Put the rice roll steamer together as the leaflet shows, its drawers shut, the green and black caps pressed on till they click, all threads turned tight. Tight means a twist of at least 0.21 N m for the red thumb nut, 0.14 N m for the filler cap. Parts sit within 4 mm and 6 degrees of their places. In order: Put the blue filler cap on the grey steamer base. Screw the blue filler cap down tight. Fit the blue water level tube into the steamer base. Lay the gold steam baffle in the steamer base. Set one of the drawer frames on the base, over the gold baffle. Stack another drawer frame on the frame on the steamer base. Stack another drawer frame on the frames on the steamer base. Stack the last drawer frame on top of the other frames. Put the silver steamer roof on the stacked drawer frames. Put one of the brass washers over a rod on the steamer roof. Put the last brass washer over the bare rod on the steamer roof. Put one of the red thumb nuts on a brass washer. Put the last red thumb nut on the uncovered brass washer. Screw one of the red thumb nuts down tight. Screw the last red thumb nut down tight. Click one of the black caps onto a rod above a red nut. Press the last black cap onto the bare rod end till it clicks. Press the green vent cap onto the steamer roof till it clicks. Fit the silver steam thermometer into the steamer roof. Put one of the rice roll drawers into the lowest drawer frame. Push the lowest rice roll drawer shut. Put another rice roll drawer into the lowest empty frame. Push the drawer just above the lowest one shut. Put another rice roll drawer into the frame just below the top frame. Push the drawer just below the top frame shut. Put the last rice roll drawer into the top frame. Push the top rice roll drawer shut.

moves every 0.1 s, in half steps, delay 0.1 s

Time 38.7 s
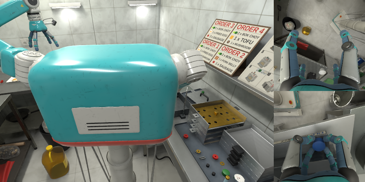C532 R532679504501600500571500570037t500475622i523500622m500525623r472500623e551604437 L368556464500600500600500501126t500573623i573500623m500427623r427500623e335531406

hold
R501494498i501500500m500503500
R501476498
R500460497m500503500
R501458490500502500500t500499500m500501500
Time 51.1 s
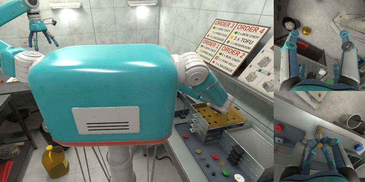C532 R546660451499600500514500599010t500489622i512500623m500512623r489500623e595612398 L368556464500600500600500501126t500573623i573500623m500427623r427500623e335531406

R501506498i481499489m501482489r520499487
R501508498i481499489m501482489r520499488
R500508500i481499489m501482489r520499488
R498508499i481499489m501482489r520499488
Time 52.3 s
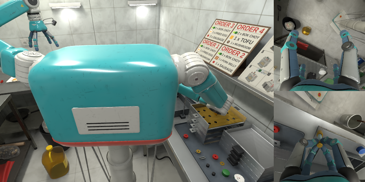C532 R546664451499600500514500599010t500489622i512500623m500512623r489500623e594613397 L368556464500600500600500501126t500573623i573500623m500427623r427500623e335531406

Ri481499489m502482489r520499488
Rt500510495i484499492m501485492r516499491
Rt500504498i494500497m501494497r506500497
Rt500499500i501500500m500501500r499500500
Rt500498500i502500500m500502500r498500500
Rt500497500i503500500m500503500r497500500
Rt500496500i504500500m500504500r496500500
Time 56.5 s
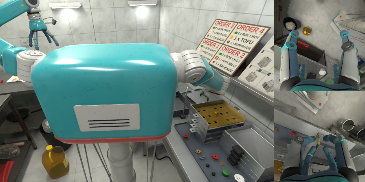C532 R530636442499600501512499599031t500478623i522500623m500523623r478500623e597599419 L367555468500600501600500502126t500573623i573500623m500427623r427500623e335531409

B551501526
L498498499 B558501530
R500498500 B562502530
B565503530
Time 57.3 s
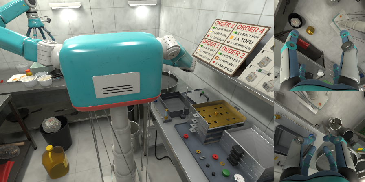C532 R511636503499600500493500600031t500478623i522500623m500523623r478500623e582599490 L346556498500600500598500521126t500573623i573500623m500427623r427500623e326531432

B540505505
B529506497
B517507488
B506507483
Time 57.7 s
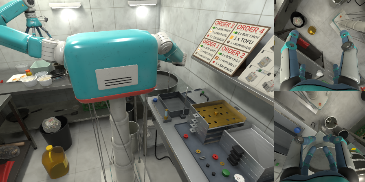C532 R503636521499600500488500599031t500478623i522500623m500523623r478500623e574599514 L339556507500600500596500527126t500573623i573500623m500427623r427500623e323531440

B501506481
B501505481
R500498500 B502505473
L500500506 B503504463
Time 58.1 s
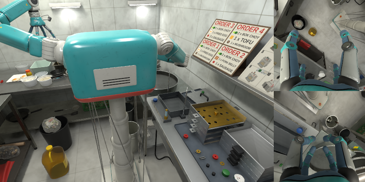C532 R507636519499600500493500600031t500478623i522500623m500523623r478500623e577599511 L342556513500600501598500521126t500573623i573500623m500427623r427500623e322531448

L503498503 B504504453
B505503445
B506501439
R501498498 B507499431
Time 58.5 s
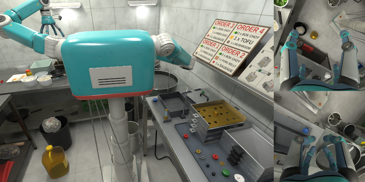C532 R516636514499600500507500600031t500478623i522500623m500523623r478500623e583599498 L352556531500600501600500508126t500573623i573500623m500427623r427500623e323531467

L502498504 B507498425
L503498503 B508496421
B509494419
B509492421
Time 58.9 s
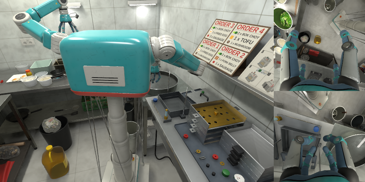C532 R529636503499600501529500596031t500478623i522500623m500523623r478500623e591599474 L373556557500600500599500486126t500573623i573500623m500427623r427500623e330531500

R500498500 B509489424
B509487428
B508485435
B508482440
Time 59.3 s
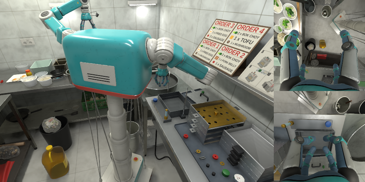C532 R541636489499600501552500585031t500478623i522500623m500523623r478500623e593599445 L404556581500600500592500461126t500573623i573500623m500427623r427500623e348531537

B509480443
B509478448
L503498500 B508477457
R500498500 B507475468
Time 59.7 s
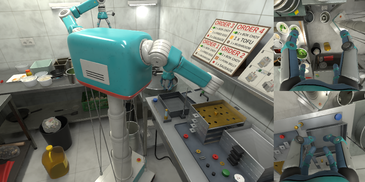C532 R548636476499600501569500572031t500478623i522500623m500523623r478500623e590599420 L433556594500600500582500442126t500573623i573500623m500427623r427500623e369531563

B505473476
B504472485
L497498497 B503471488
B501470495
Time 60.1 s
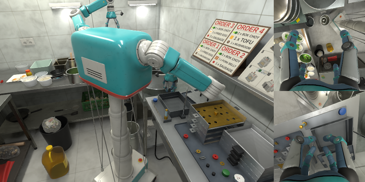C532 R551636470499600501576500565031t500478623i522500623m500523623r478500623e586599409 L448556599500600500576500435126t500573623i573500623m500427623r427500623e383531576

hold
hold
hold
R502498501
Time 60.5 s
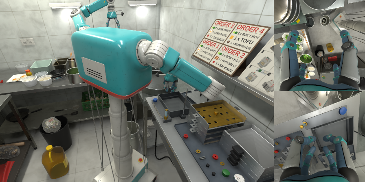C532 R551636470499600501576500565031t500478623i522500623m500523623r478500623e586599409 L447556599501600500576500435126t500573623i573500623m500427623r427500623e384531577

L502498501
hold
hold
hold
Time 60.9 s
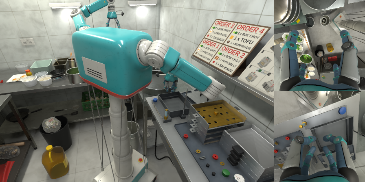C532 R551636471499600501576500565031t500478623i522500623m500523623r478500623e586599409 L448556599500600500576500435126t500573623i573500623m500427623r427500623e384531577

hold
hold
R519482493502510501500t500496501i504500500m500504500r496500500e517466486 B500500500
R538464483502522501500e527444468
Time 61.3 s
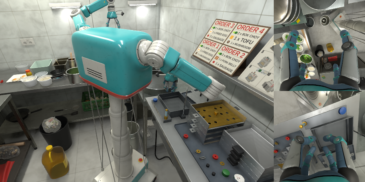C532 R551636471499600501576500565032t500478623i522500623m500523623r478500623e586599409 L448556599500600500576500435126t500573623i573500623m500427623r427500623e384531577

R558450475503532503500t500497500m500503500e521440450
R562444466503536505500e513440435 L500496497
R569444462505538504500 L500496497
R576452460503540503500 L501498498
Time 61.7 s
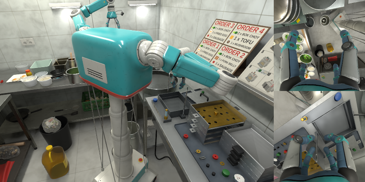C532 R564625465497600504590501545038t500474623i526500623m500526623r474500624e591586399 L447556599500600500576500435126t500573623i573500623m500427623r427500623e384532577

R574470456502538501500
R575486451502536501500
R580508442499540502500e473462430
R582526434494544500500e469480437 L495496496
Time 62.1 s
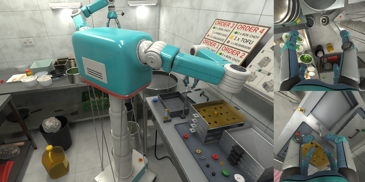C532 R581620455497600506599502517039t500474623i526500623m500526623r474500624e589572382 L448556600500600500576500435126t500573623i573500623m500427623r427500623e385532577

R585542428494546500500
R585550428496546499500 L497498500
R579552431494544498500 L497498500
R572550433494542498500
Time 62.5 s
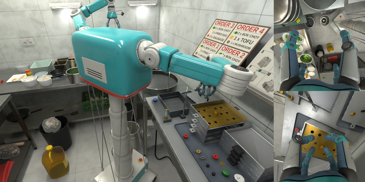C532 R602631438499600503598502478039t500474623i526500623m500526623r474500624e581568368 L448556599500600500576500435126t500573623i573500623m500427623r427500623e384531577

R563546441496538499500
R553542450496530499500
R536542467496522499500
R518540481498512499500
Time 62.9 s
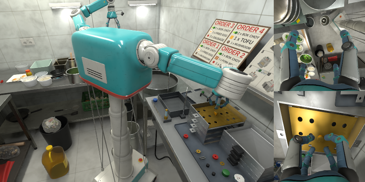C532 R613641428499600500589501455039t500474623i526500623m500526623r474500624e579571366 L448556599500600500576500435126t500573623i573500623m500427623r427500623e384531577

R506524492
R501506496498502499500
hold
hold
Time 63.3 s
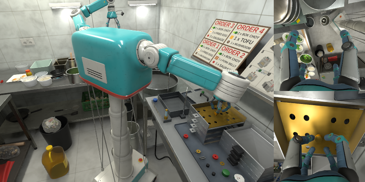C532 R615644427500600500588500453039t500474623i526500623m500526623r474500624e579573367 L448556599500600500576500435126t500573623i573500623m500427623r427500623e384531577

R496508502
R495516503
R496522502
R497522500
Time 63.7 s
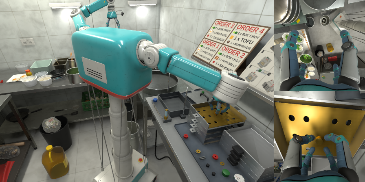C532 R614647427500600499588500453039t500474623i526500623m500526623r474500624e579574367 L448556599500600500576500435126t500573623i573500623m500427623r427500623e384531577

R497518500
R498512499
hold
R500500500
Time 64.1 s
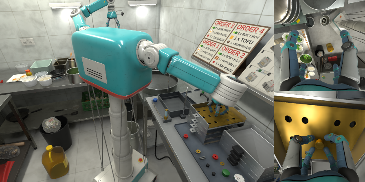C532 R614651427500600499588500453039t500474623i526500623m500526623r474500624e578577368 L448556599500600500576500435126t500573623i573500623m500427623r427500623e384531577

hold
hold
Rt500504500i496500500m500496500r505500500
Ri495500500m500495500r506500500
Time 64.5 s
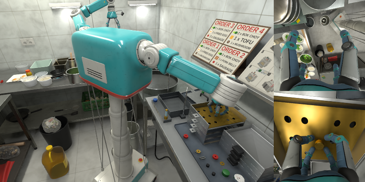C532 R614651427500600499588500453038t500474623i526500623m500526623r474500624e579578368 L448556599500600500576500435126t500573623i573500623m500427623r427500623e384531577

Rt500504500i495500500m500495500r506500500
Rt500504500i495500500m500495500r506500499
Rt500504500i495500500m500495500r506500499
Rt500504500i495500500m500495500r506500500
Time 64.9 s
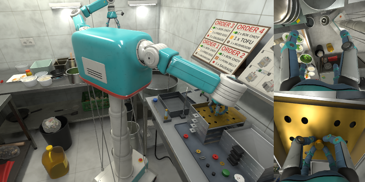C532 R614651427500600499588500453027t500480623i521500623m500520623r481500623e578578368 L448556599500600500576500435126t500573623i573500623m500427623r427500623e384531577

Rt500504500i495500500m500495500r505500500
Rt500504500i495500500m500499500r499500500
Ri499500499r499500499
Rt500503498i493500496m500492496r509500496
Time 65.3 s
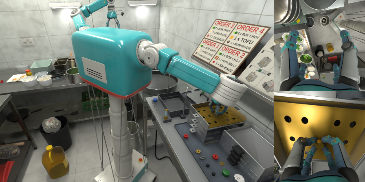C532 R614651427500600499588500453022t500483623i517500624m500518624r482500624e578578368 L448556599500600500576500435126t500573623i573500623m500427623r427500623e384531577

Rt500507496i488500493m500486493r515500493
Ri488500494m500486493r515500493
Rm500487494r513500494
hold
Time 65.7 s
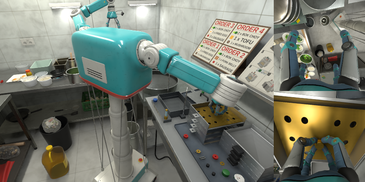C532 R614651427500600499588500453019t500484623i516500623m500517623r484500623e578578368 L448556599500600500576500435126t500573623i573500623m500427623r427500623e384531577

hold
hold
hold
L498498499
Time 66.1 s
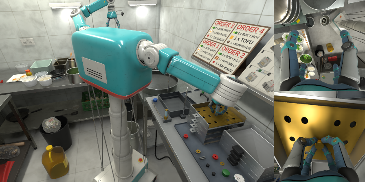C532 R614651427500600499588500453019t500484623i516500623m500517623r484500623e578578368 L448556599500600500576500435126t500573623i573500623m500427623r427500623e384531577

hold
hold
R498470499t500511494i483500491m500482491r519500491
R498442499t500514492i478500488m500478487r523500487
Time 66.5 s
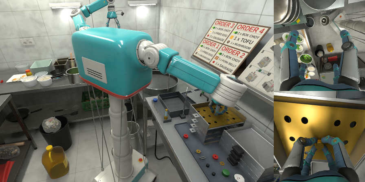C532 R614651427500600499588500453019t500484623i516500623m500517623r484500623e578578368 L448556599500600500576500435126t500573623i573500623m500427623r427500623e384531577

R500432500t500516490i475500485m500475484r526500484
R497434503502498501500t500518489i473500482m500472482r529500481
R491436516502488501500t500520488i471500480m500470479r531500478
R484438534499476502500
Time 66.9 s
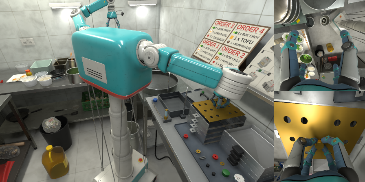C532 R613637428499600500589500455018t500485622i515500622m500516623r485500623e579569366 L448556599500600500576500435126t500573623i573500623m500427623r427500623e384531577

R473436556497460503500r531500479
R462434573498450506500
R455434585498446506500
R451438592498444506500
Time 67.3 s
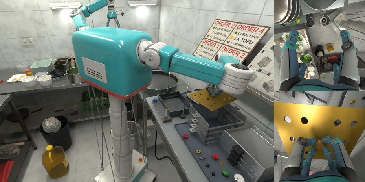C532 R607624441497600498599503485017t500485622i515500622m500516623r485500623e584567372 L448556599500600500576500435126t500573623i573500623m500427623r427500623e384531577

R450454596499446504500
R449468598500448503500e535528595
R442482603499450502500e536502606
R439492606496452502500e532492614
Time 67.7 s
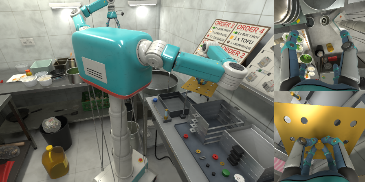C532 R594617465496600494595506530017t500485622i515500622m500516623r485500623e594573397 L448556599500600500576500435126t500573623i573500623m500427623r427500623e384531577

R441498604496452502500e524492614
R444502597499454502500e513492608
R451510579499460502500e503502589
R459518557500466503500e496512567
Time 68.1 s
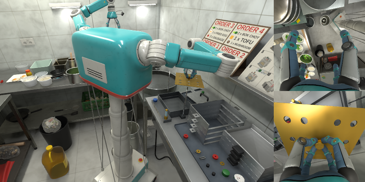C532 R583618484497599490582509557017t500485622i515500622m500516623r485500623e597572416 L448556600500600500576500435126t500573623i573500623m500427623r427500623e384531577

R465528538503470503500e492522543
R471540525504474501500
R471560515506474500500
R472576508508472499500
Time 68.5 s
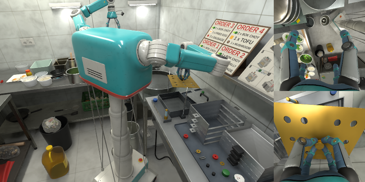C532 R576627492497600491567509574017t500485622i515500622m500516623r485500623e596577427 L448556599500600500576500435126t500573623i573500623m500427623r427500623e384532577

R472594500508472499500
R475602495510474501500
R478598495508478499500e475560484
R483586496507484498500e476552488
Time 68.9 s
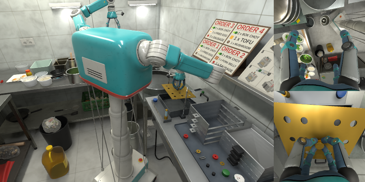C532 R571649492499600496551504586017t500485622i515500622m500516623r485500623e592587426 L448556599500600500576500435126t500573623i573500623m500427623r427500623e384532577

R488568495506490500500e482534493
R493552496503494500500
R498526499
hold
